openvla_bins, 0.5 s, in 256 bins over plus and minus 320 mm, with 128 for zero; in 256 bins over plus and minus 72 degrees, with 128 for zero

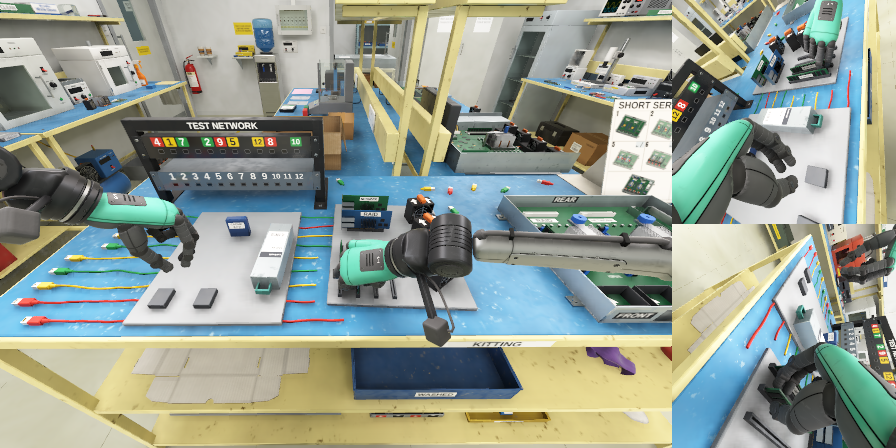R 44 114 495, 3 39 92, -100 -2 4, 14, tips 15 32 125, 24 61 125, 6 61 126, -10 40 66, -21 39 59. L -265 61 415, 0 79 62, -77 39 -50, 9, tips 15 -35 125, 24 -59 126, 6 -59 126, -10 -40 66, -21 -39 60. Base. Camera 432, 0 -79 -61

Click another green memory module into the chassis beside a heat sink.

128 128 128 128 128 128 8 128 130 128 128 126 128 128 126 128 128 128 128 128 128 128 144 121 133 126 139 131 40 128 129 128 128 127 128 128 127 128 128 128 128 128 128 128 128 128 128
